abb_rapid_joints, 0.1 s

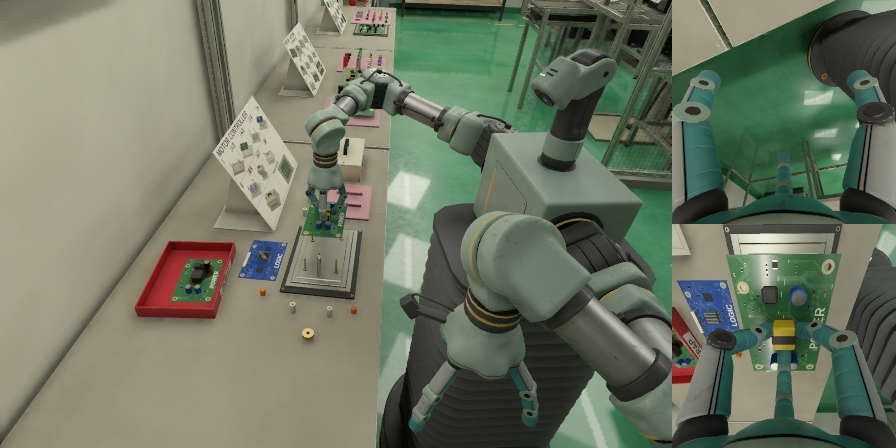R joints 104 45 -99 111 -114 106 71, 461 -217 157, 0 0 -100, -76 65 0, 25, tips 0 -21 146, 18 10 146, -17 10 146. L joints 148 77 -113 122 -119 147 -101, 299 397 311, 0 0 -100, 0 -100 0, 142, tips 0 82 147, 71 -41 147, -71 -41 147. Torso joints 358. Base. Camera 492 703 823, -5 -79 -61, -100 5 1
T_ROB_R: MoveAbsJ [103.8,45.4,-99.2,110.8,-114.2,105.7,71.1], vmax, fine, tool0;
T_ROB_R: g_MoveTo 25.2;
T_ROB_R: Set_thumb [0.0,-21.1,146.1];
T_ROB_R: Set_index [18.3,10.4,145.8];
T_ROB_R: Set_middle [-17.0,10.1,145.8];
T_ROB_L: MoveAbsJ [148.4,76.8,-112.6,121.6,-119.4,146.9,-101.1], vmax, fine, tool0;
T_ROB_L: g_MoveTo 142.1;
T_ROB_L: Set_thumb [0.0,82.0,146.6];
T_ROB_L: Set_index [71.1,-41.0,146.5];
T_ROB_L: Set_middle [-71.1,-41.1,146.5];
Set_torso [357.8];
Set_base [0.0,0.0,0.0];

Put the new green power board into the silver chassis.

T_ROB_R: MoveAbsJ [98.3,43.4,-99.4,110.5,-117.2,101.5,75.2], vmax, fine, tool0;
T_ROB_R: g_MoveTo 10.5;
T_ROB_R: Set_thumb [0.0,-6.2,139.2];
T_ROB_R: Set_index [-0.7,-1.1,134.9];
T_ROB_R: Set_middle [1.4,-0.6,135.2];
T_ROB_L: MoveAbsJ [148.5,76.8,-112.5,121.7,-119.3,146.9,-101.0], vmax, fine, tool0;
